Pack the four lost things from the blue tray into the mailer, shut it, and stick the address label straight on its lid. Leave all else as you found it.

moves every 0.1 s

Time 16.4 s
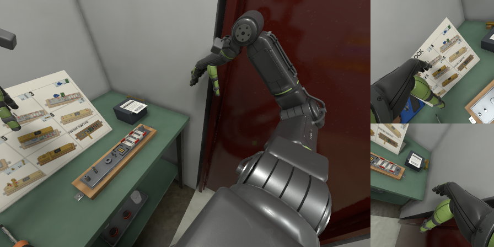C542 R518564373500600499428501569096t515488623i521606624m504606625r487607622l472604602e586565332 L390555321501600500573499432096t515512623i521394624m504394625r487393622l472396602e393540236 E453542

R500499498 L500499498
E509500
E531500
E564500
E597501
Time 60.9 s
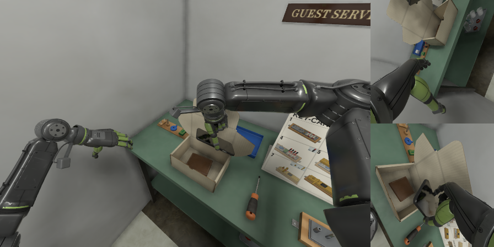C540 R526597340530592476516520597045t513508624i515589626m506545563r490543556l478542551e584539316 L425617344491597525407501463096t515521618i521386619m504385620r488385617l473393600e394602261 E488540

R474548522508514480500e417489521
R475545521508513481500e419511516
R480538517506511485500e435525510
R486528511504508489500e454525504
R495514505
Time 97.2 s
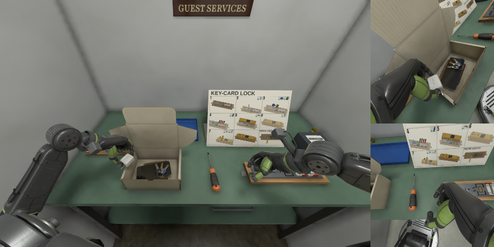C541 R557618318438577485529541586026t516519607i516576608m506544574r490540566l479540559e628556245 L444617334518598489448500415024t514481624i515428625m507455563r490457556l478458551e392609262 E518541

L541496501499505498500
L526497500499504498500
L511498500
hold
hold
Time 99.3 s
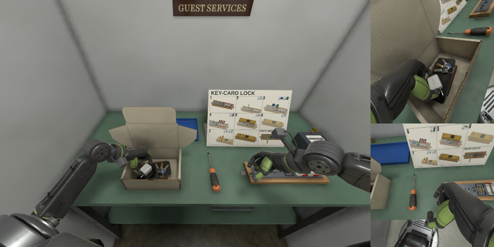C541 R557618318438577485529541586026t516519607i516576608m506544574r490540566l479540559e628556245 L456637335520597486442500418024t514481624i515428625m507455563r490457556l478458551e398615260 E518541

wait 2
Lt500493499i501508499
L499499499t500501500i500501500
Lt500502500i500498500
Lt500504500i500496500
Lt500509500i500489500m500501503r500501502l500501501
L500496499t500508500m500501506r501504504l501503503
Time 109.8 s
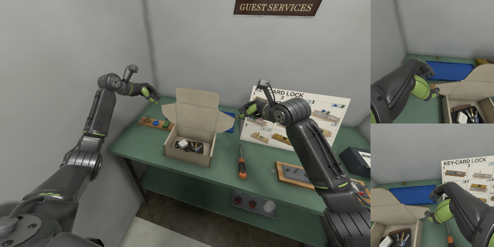C541 R558591369446574539559500581036t515522624i524572625m506572625r490540567l478539559e595596270 L466591399567574500500500400036t515479624i521428625m504427625r488427622l473425609e421597312 E518541

R491514503t500506500i500498500m500498500r500500498l501501499 L514512496500499500500t501494499i500503500m500501500
R489517504t500501500i500499500m500499500r500500499l501500500 L515515497t500499500i501500500
R490514505t500505499i500497499m500497499r500500499l500500499 L513513498t500494499i500503500m500502500
R491512505t500501500i499500500m500499500r500500501l500500501 L513511498t500500501i500501500m500501500
R493510505t500505499i500498500m500498500r500500499l500501500 L511510498t500495499i500504499m500501499
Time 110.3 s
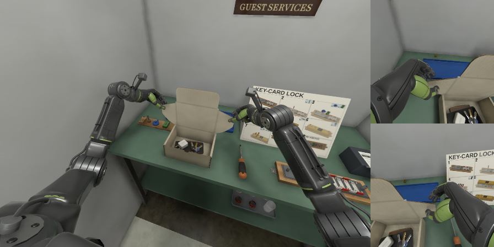C541 R553600373446574539559500581028t515527624i523570625m506570625r490540566l479539559e591599270 L473599399567574500501500400029t515474624i521430625m504429625r488430622l473428609e424601310 E518541

R495506502t500508499i500497500m500497500r500500497l501501498 L507506498t500500501i500501500m500501500
Rt500499500i500501500m500500501r500500501l500500501 Lt500502500
Rt500494501i500501500r500500502 Li500499501m500501501
Rr500500502
hold
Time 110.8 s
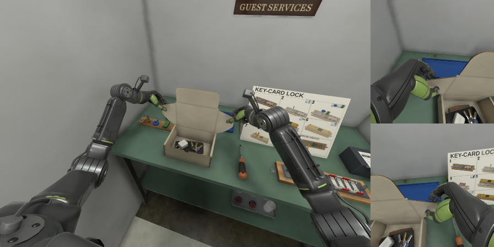C541 R552601373446574539559500581030t515524624i524570625m506569626r490540566l479539560e590600270 L474600399567574500501500400030t515475624i521431626m504431625r488430622l473428609e424602309 E518541

hold
R501498499
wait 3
Rt500505500i500497500m500494499 Lt500496501i500506500m500505500r500505500l500505500
hold
Rt500505500i500497501m500495500 Lt500496500i500506500m500506500r500505500l500505500
Rt500504500i500497500m500496500 Lt500494500i500506500m500506500r500505500l500505500
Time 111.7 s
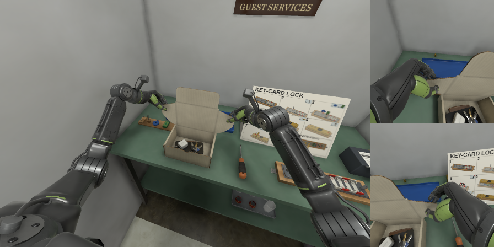C541 R552601373446574539559500581022t515529624i524567625m506564625r490540566l479539560e590600271 L474600399567574500501500400021t515472625i521437626m504436626r488435622l473433609e424602309 E518541

Rt500503500i500496500m500496500 Li500506500m500506500r500505500l500505500
Rt500503500i500495500m500495500 Lt500495500i500506500m500506500r500505500l500505500
Rt499504500i500496500m500495500 Lt500495500i500506500m500506500r500506500l500505500
Ri500495500m500495500 L501498498t500495500i500507500m500506500r500506500l500505500
Rt500504500i500495500m500495500 Lt500495500m500506500r500506500l500506500
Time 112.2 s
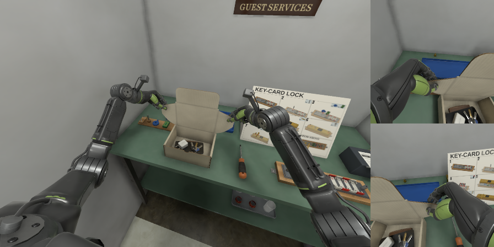C541 R552601373446574539559500581010t515534624i524561625m506557625r490540566l479539560e590600270 L474600399567574500501500400004t515465625i521446626m504445626r488442622l472441609e424602309 E518541

Rt500504500i500495500m500495500 Lt500496498i500503498m500501499r500502499l500508500
Rt500504500i500495500m500499500 Lt501492497i500503498m500500498r500503499
Rt500501500i500495500m500501499 Lt501488496i500503498m500501498r500504498
Rt500499500i500495500m500501499 Lr500503499
Rt500503499i500499499m500496499l500500499 Li499504498m500503499l500501500
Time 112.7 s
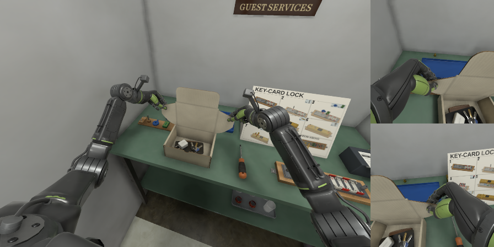C541 R552601373446574539559500581003t515537624i524553626m507556625r490540566l479539560e590600270 L474600399567574500500500400000t515463624i521449625m504446625r487443622l472449609e424602309 E518541

Rt501508497i499498498m499493498r500501498l500500498 Li499505498r501504499
Rt501509497r500500497l501500497
Rr500500497
Rr500500497l501501497 Lt501489496
Rt501507498r500500497
Rm500494497r500500497l500500498
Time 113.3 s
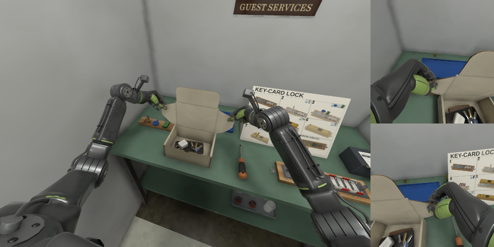C541 R551601373446574539559500581000t515539624i523552624m506554626r490540561l479540555e590600270 L474600399567574500500500400000t515463624i521450625m504446625r488444622l472450609e424602309 E518541

Rr500500497l500500498
R501498497501502501500l500500498 L500498497500498500500
R500498494502506502500t501508497r500501497l500501498 L499498494500494500500
R498499490503511504500l500501498 L498498491500489500500
R495500487504514505500t501509497e492513493 L498498487500486500500
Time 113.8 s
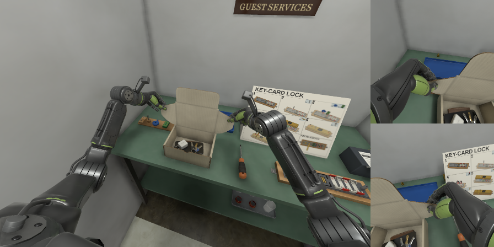C541 R551601371448571548567500574000t515538624i523552624m507554626r490541557l478541552e588603269 L473600396566574508512500401000t515463624i521450624m504446625r488444623l472450609e423604307 E518541

R494500486505516505500m499493497r499501499l500501499 L499498485500484500500
R492500487505516505500i500498499l500501499e488513495 L501498484500483500500
R491500487505516505500t501510497m499492496r500501499e490510497 L503499484500483500500i500503499r500505498
R489501487506516505500r500502499e492507498 L505499484499484500500
R487501488507516505500e491505499 L507499484499485500500
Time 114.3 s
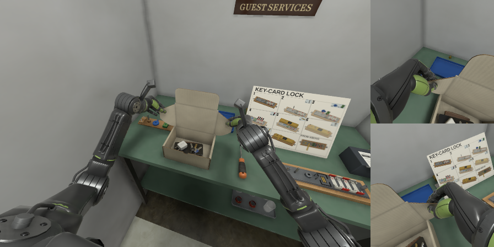C541 R547601366460561569587500550000t514540623i524553624m506555626r490543556l478542551e584609266 L473600390561575528541500409000t514462624i521449625m504446625r487444623l472450609e425611301 E518541

R485502489508515505500e486507500 L508499483500485500500
R483503489509515504500e479511500 L509500482500485500500t503490497i499505498r501505498
R481504489509515504500 L511501481499485500500
R477506489509514504500t503508498i499496499 L514503479499486500500i499507497
R474509489510513503500 L517505477500488500500
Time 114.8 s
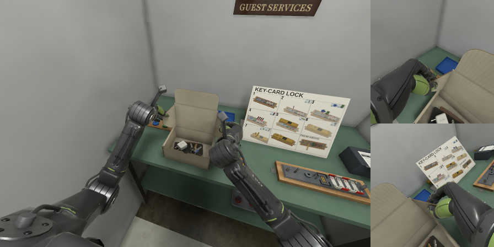C541 R539601361478545587597500524000t515540624i524554625m506553625r490543556l478542551e573615265 L477601381551574544565500424000t516461624i520447625m504447625r488448621l472450609e432617298 E518541

R473512488509510502500 L517509475500490500500t501492498i500508497m500501500r500500501
R474516488506507501500 L515513475499493500500i500507497r500499500
R478519488503504501500t500510496m500495498 L512518477499496500500m500501499
R484523488e491507491 L509522479
R488526488499500500500e498507489 L505525482t498491497m500501500
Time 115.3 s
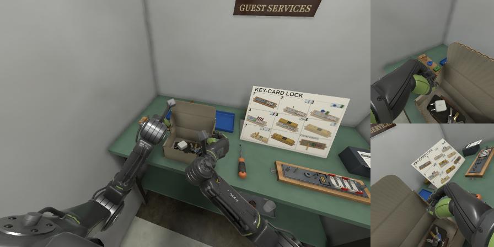C541 R529609354487536592599500513003t516537624i524555625m506553625r490543556l478542551e562621261 L481608370546573550573501432001t518463625i521445626m504449623r488448621l472450609e437623290 E518541

R492528488e501508487 L501528485498501501500
R497526490 L497527489498502501500t496491497
R503521492499497500500 L495523494498503501500
R504513495499496500500 L495515498499503501500
R502507497
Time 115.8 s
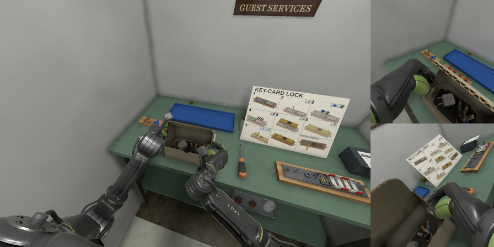C541 R529619350486536592599500515002t514538624i524555625m507553625r490543556l478542551e565624255 L478618367546574549572501431000t516462624i521445625m504449624r488448621l472450609e432627280 E518541

L502503499499502500500
R500501500
hold
L502501499t499496499i500504499
L501499499500500500500t500499500i500501500
L500498499t500502500i500498500m500498500r500498500l500498500
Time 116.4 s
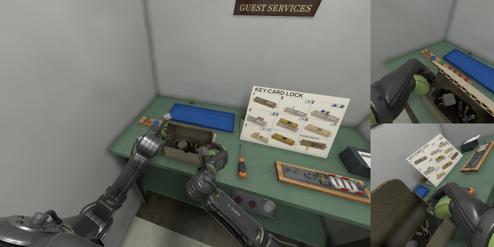C541 R529619349485537592599500515002t514538624i524555625m507553625r490543556l478542551e565624254 L478618366547574549572500431001t516463625i521445626m504449624r488448621l472450609e431627279 E518541

L501498498t500504500i500496500m500495500r500495500l500495500
L497494496t500510499i500488500m500487500r500488500l500488500e494497502
L490486492t500521500i500475499m500479501r500483501l500477500
L485480491500503502500t499530500i500472499m500468501r500471501l500472501
L485478493501507506500t499527500i500474499m500475501r500475502l501474499
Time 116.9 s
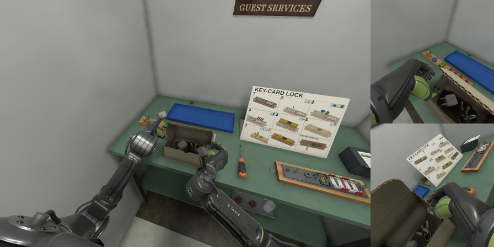C541 R529620349485537592599500516002t515537624i524555625m507553625r490543556l478542551e565624254 L474613364547574548571501429046t516484625i521421625m504426625r488427622l472426611e427626280 E518541

L486476499501512509500m500481500l500480497
L488476504501517511500m500490499r500489499l501488497
L489476506501519513500m500495500r500493499
L489476506502520514500m500498500l500498499
L492475506502520514500
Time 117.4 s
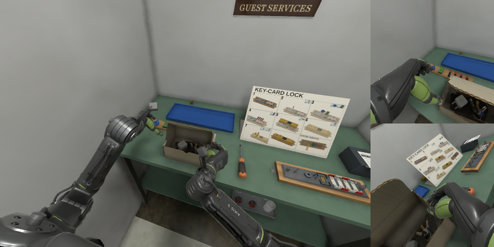C541 R529620349485537592599500516002t515537624i524555625m507553625r490543556l478542551e565624254 L467601365543583536545515412080t515501624i521406625m504406625r488406622l473406608e414616288 E518541

L498473506501520514500
Rt502511497i498494498 L506469506501520513500
L514466505502520513500
L522465504502520514500l500497499
L527465504502520514500
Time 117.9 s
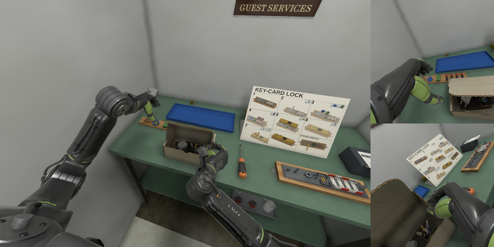C541 R529620349485537592599500516002t515537624i524555625m507553625r490543556l478542551e565624254 L471585368531592524504524403080t515501624i521406625m504406625r488405622l472407608e411600304 E518541

L537471501501517512500
L551484496501513508500
L560495492501509505500
L563501490501506503500
L562503489501504503500
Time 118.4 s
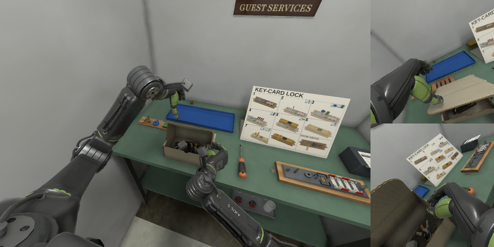C541 R529620349485537592599500516002t515537624i524555625m507553625r490543556l478542551e565624254 L497578367522596519479524405080t515501624i521406625m504406625r488405622l472404607e430592318 E518541

L560505488501504502500
L546508486501503502500
L525513483
L507514483
L499513486e493509495
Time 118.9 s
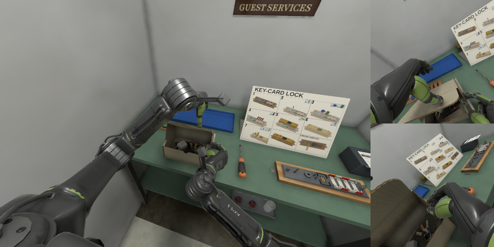C541 R528620349485537592599500516002t515537624i523554625m507553625r490543556l478542551e564624254 L516584359520596519474524406080t515501624i521406625m504406625r488405622l472404607e444594320 E518541

L496512488
L496516487
Rt502512496m499495498 L497520488
L497523490t500503500
L498524493
